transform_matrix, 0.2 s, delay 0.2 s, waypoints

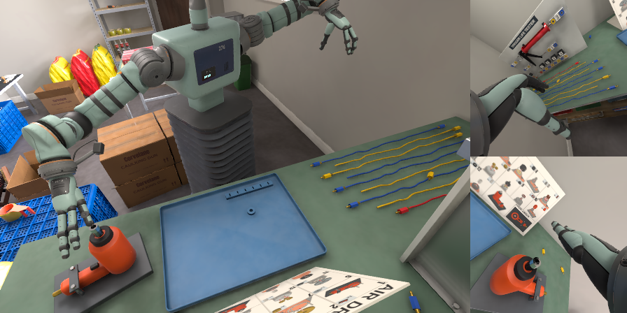R 378 -618 205, 10 -4 -99, 90 -42 11, 25, tips 47 87 62, 23 120 81, 4 129 86. L 455 233 362, 0 0 -100, -100 0 0, 81, tips 13 10 103, 18 -89 104, 3 -90 105. Base. Camera 846 -544 609, -61 47 -64, 67 73 -10
right matrix: 0.425 0.900 0.099 0.378 0.905 -0.423 -0.041 -0.618 0.005 0.107 -0.994 0.205; gripper: 0.025; thumb: 0.047 0.087 0.062; index: 0.023 0.120 0.081; middle: 0.004 0.129 0.086
left matrix: 0.002 -1.000 -0.001 0.455 -1.000 -0.002 0.001 0.233 -0.001 0.001 -1.000 0.362; gripper: 0.081; thumb: 0.013 0.010 0.103; index: 0.018 -0.089 0.104; middle: 0.003 -0.090 0.105
base: 0.000 0.000 0.000

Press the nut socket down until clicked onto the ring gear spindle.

right matrix: 0.424 0.860 0.285 0.392 0.906 -0.403 -0.132 -0.617 0.001 0.314 -0.949 0.175; thumb: 0.046 0.087 0.062; index: 0.022 0.120 0.081
left matrix: 0.001 -1.000 -0.001 0.455 -1.000 -0.001 -0.001 0.233 0.001 0.001 -1.000 0.362
base: 0.000 0.001 0.000
